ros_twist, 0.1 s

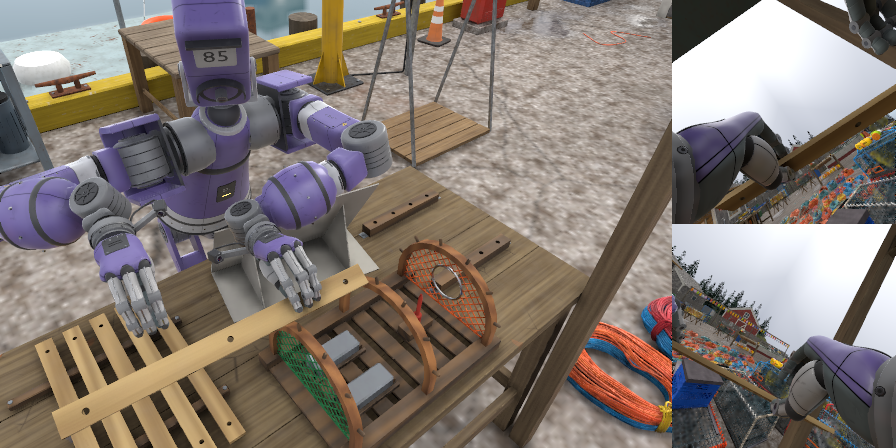R 516 -338 417, 69 -4 -72, 71 -16 69, 30, tips 15 24 124, 21 69 125, 4 69 125, -13 70 121. L 590 -149 387, 89 -7 -45, -45 8 -89, 3, tips 15 -34 125, 22 -52 126, 4 -53 125, -12 -52 122. Base. Camera 1006 -425 962, -59 49 -64, 62 78 2

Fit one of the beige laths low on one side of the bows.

right_twist: {linear: {x: -0.012, y: -0.037, z: -0.017}, angular: {x: -0.09, y: -0.61, z: 0.07}}
right_gripper: {position: 0.030}
right_thumb: {thumb_x: 0.000, thumb_y: 0.000, thumb_z: 0.000}
right_index: {index_x: 0.000, index_y: 0.000, index_z: 0.000}
right_middle: {middle_x: 0.000, middle_y: 0.000, middle_z: 0.000}
right_ring: {ring_x: 0.000, ring_y: 0.000, ring_z: 0.000}
left_twist: {linear: {x: 0.000, y: 0.000, z: 0.000}, angular: {x: 0.00, y: 0.00, z: 0.00}}
left_gripper: {position: 0.000}
left_thumb: {thumb_x: 0.000, thumb_y: 0.000, thumb_z: 0.000}
left_index: {index_x: 0.000, index_y: 0.000, index_z: 0.000}
left_middle: {middle_x: 0.000, middle_y: 0.000, middle_z: 0.000}
left_ring: {ring_x: 0.000, ring_y: 0.000, ring_z: 0.000}
cmd_vel: {linear: {x: 0.000, y: 0.000}, angular: {z: 0.00}}
